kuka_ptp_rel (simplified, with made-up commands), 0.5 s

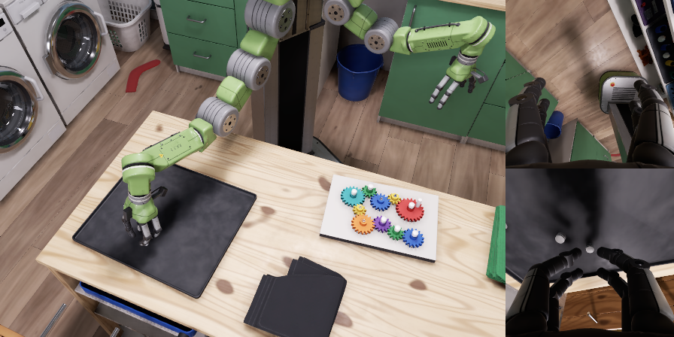R joints 69 40 12 56 142 114 54, 300 -787 56, 8 -24 -97, 94 33 0, 22, tips 18 -19 146, 18 19 146, -18 19 146, -18 -19 146. L joints 26 -34 89 62 71 -161 135, 397 349 97, 0 0 -100, 0 -100 0, 126, tips 18 74 147, 18 -74 147, -18 -74 147, -18 74 147. Torso joints 641. Base. Camera 1037 -808 1148, -55 30 -78, 52 85 -4

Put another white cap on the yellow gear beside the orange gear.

R: PTP_REL {A1 -0.02, A2 3.37, A3 -3.08, A4 -3.76, A5 2.52, A6 -4.94, A7 2.57}
R: GRIP(22.1)
L: PTP_REL {A1 -0.06, A2 -0.01, A3 0.03, A4 -0.02, A5 -0.02, A6 0.00, A7 0.05}
